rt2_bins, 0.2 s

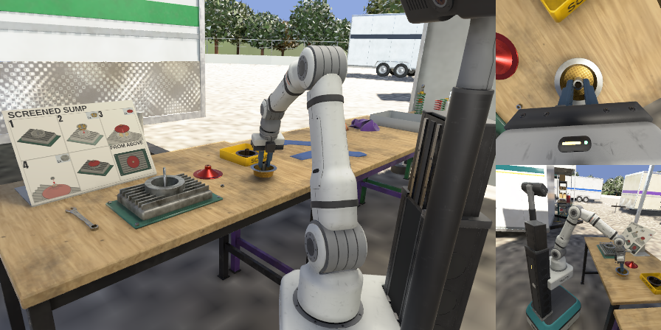R 237 -526 59, 9 -28 -96, -95 -32 0, 19. Base. Camera 213 685 461, 7 -94 -32, -100 -8 3

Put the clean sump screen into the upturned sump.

0 140 137 155 130 130 135 255 128 128 128
